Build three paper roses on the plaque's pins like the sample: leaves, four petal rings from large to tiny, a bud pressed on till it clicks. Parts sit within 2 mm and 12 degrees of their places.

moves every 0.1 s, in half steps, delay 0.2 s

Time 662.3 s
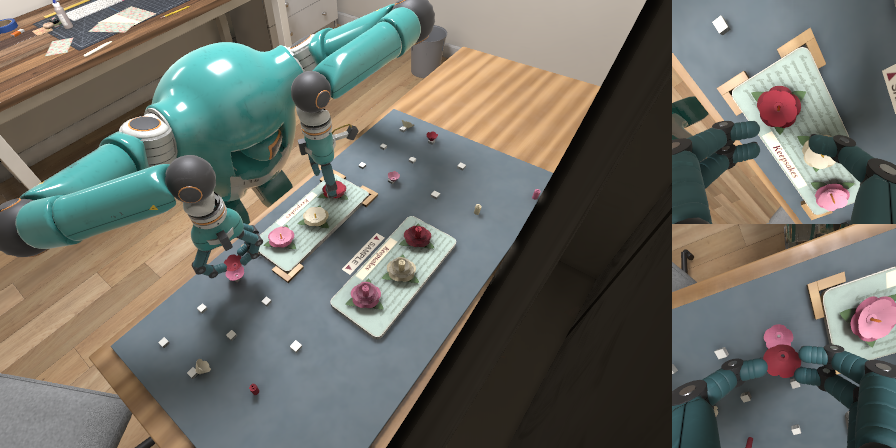C549 R437657368503600502583497556027t500476629i512522630m488517630e364615358 L482658420502600504532503405046t500532630i512469631m488469630e531595472

R539496539500510498500 L536500544502464500500
R539496539500510498500e545486499 L538500545502464500500
R537498538500510500500e547488500 L538500545500462500500
R536498540500512500500e549492500 L537502547500462500500
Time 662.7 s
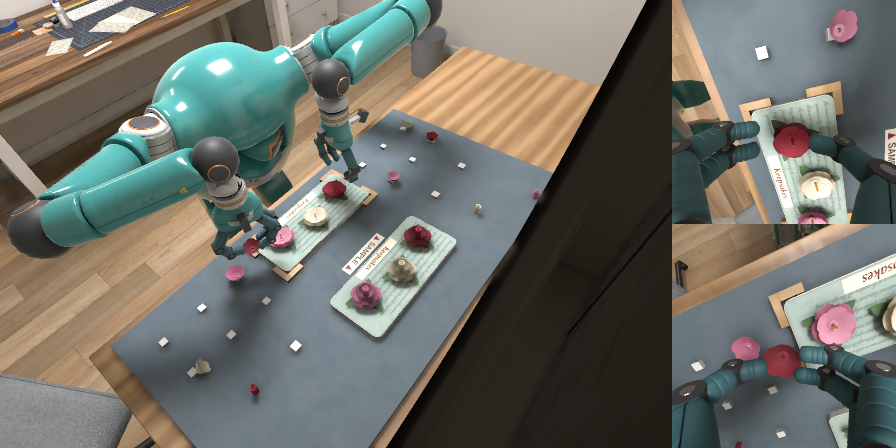C549 R445656377503600502587497549027t500476629i512522630m488517630e374615357 L490658430501600504557503418046t500532630i512469631m488469630e537594485

R538500541500512500500 L537502547500464500500
R539500539500510500500 L538502545500464500500
R537500538500510500500 L538502545500462500500
R536500540500510498500 L536502544500462500500
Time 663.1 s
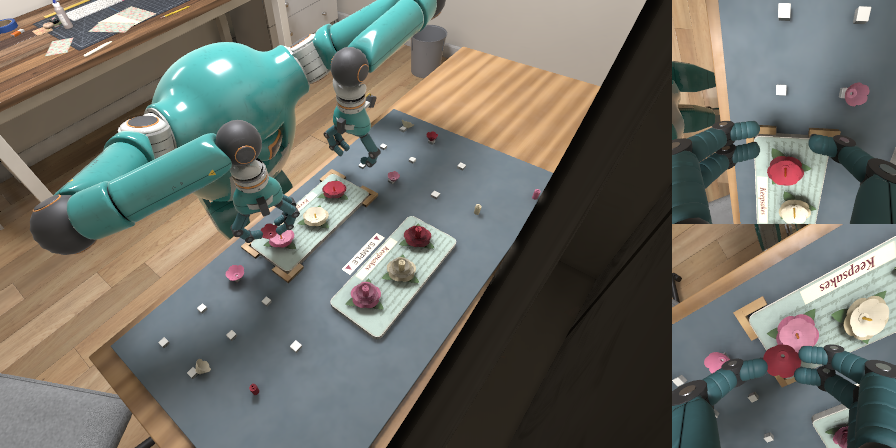C549 R452656384503600502591497542027t500476629i512522630m488517630e384612357 L497658439500600504575503434046t500532630i512469631m488469630e541595498

R536500540500508498500 L536502544500462500500
R539500539500508500500 L536502544500464500500
R539500539500510500500 L538502545500464500500
R536500540500510500500e550488517 L538502545500462500500
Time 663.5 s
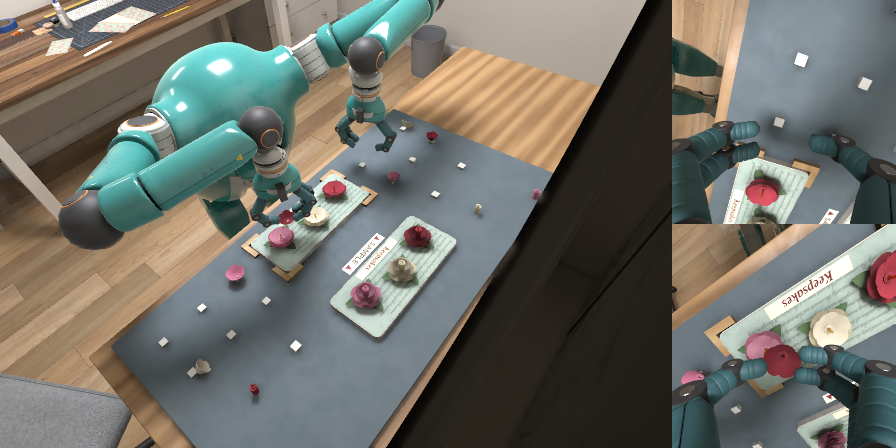C549 R461656393503600501593496536027t500476629i512522630m488517630e395612358 L505659448499600503591502458046t500532630i512469631m488469630e544598513

R536500540500508500500e547486518 L537502547500462500500
R536500540500508498500 L537502547500462500500
R539500539500508498500 L538502545500462500500
R537500538500508500500 L537502547500464500500
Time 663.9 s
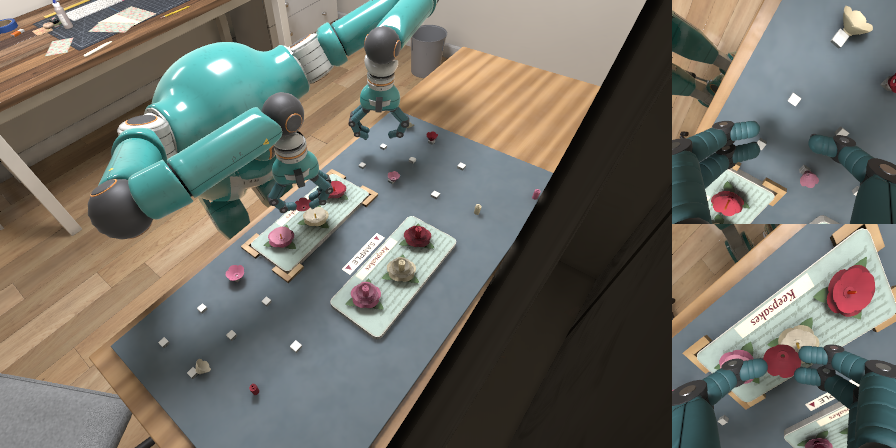C549 R470656402503600501596497529027t500476629i512522630m488517630e407609361 L514659459498600502599503489046t500532630i512469631m488469630e544603527

R537500538500506500500 L537502547500464498500
R535500538500506500500 L537502547500462498500
R532502533 L536502544500462500500
R527504528500504498500 L536504542500464500500
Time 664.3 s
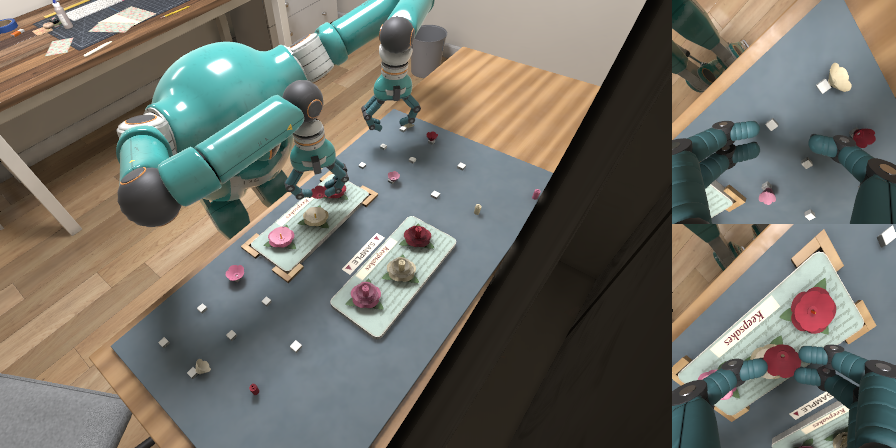C549 R478656411503600501597497523027t500476629i512522630m488517630e417608366 L522659469498600501599502517046t500532630i512469631m488469630e542608541

R522506523 L531506537500464498500
R515506517500502500500 L526508532500462498500
R510504510 L519512525500462500500
R507502506 L513516517500464500500
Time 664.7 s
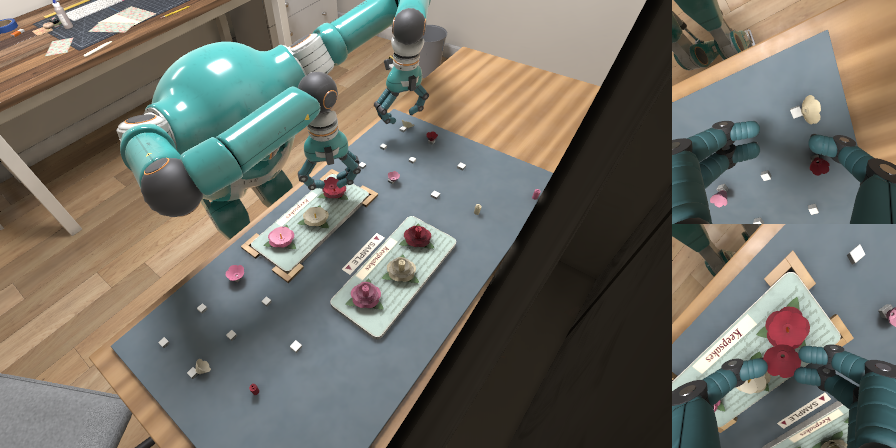C549 R484657417504600501598496520027t500476629i512522630m488517630e425608370 L529660478498600500590502543046t500532630i512469631m488469630e538614552

R504502503 L507514508500470500500
L502510502500480500500
L500504500500490498500
hold
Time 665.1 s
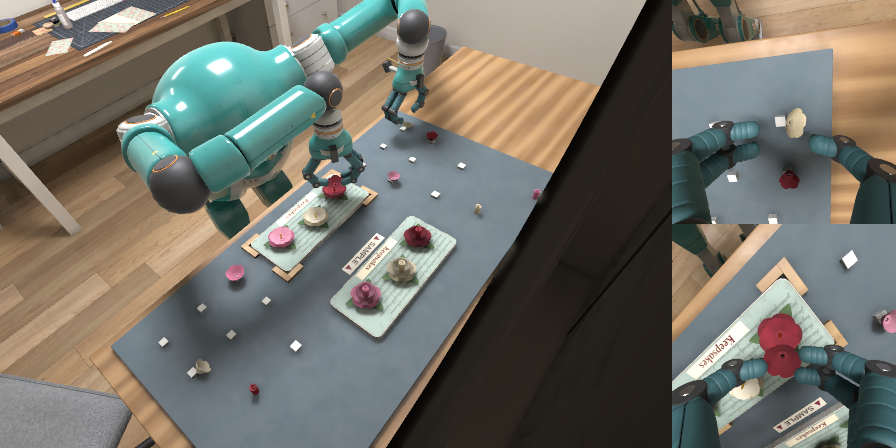C549 R486657419503600501598497520027t500476629i512522630m488517630e427609371 L532663482498600499576502565046t500532630i512469631m488469630e535616557

hold
R499500504498502502500 L502510500t500497500i500505500m500504500
R496502507497502504500 L502522502t500496500m500505500
R496504511497500505500e510488512 L502528502i500505500
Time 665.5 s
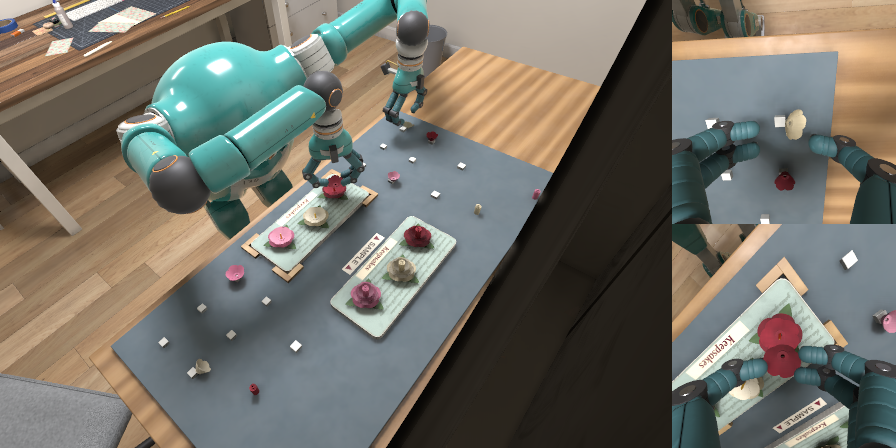C549 R486657419503600501598497520027t500476629i512522630m488517630e427609371 L532664482499600499573501569046t500532630i512469631m488469630e535616557

R496508511496500507500e515492515 L500526502t500494500i500505500m500505500
R498508512496500507500 L500518502i500505500m500505500
R498508508497500505500 L500512500i500505500m500505500
R499508504 Lt500497500i500505500m500505500
